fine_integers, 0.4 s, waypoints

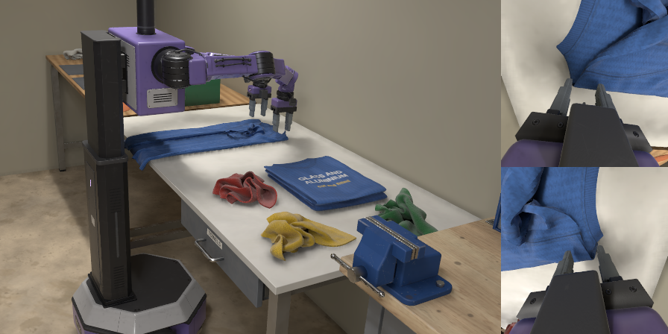R 596 -56 849, -4 0 -100, 100 -1 -4, 47. L 606 161 849, -4 1 -100, -100 0 4, 46. Base. Camera -596 -1902 1546, 46 81 -37, 88 -48 5
59640,-5582,84883,-22155,-21908,450,4682,60579,16127,84949,22015,-22095,-460,4637,0,0,0

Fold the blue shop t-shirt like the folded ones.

59517,-6078,82487,-22012,-21833,597,4682,60846,15887,82641,21937,-22019,-560,4637,-12,0,1
